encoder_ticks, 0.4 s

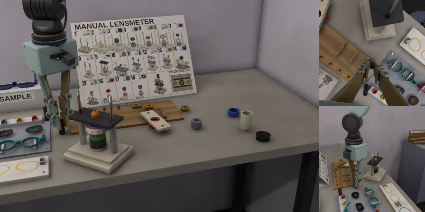R joints -39 48 103 1 29 -54, 638 493 46, 0 1 -100, -100 -4 0, 16. Torso joints 203. Base. Camera 194 -435 547, 61 67 -42, 74 -67 -1
1606,2593,3219,2058,2376,1433,16,203,0,0,2048

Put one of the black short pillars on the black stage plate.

1606,2587,3220,2058,2382,1432,0,203,0,0,2048
